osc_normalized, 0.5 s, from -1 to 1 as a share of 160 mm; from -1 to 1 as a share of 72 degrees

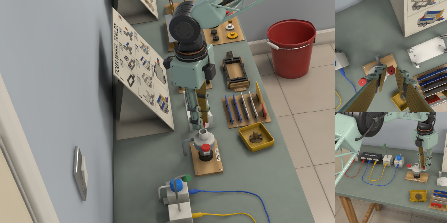R 1005 -308 116, 0 0 -100, -51 -86 0, 29. Camera 1065 984 1196, 2 -78 -62, -99 8 -14

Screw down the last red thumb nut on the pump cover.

[0.000, 0.001, 0.000, 0.000, 0.000, 0.003, 0.99]
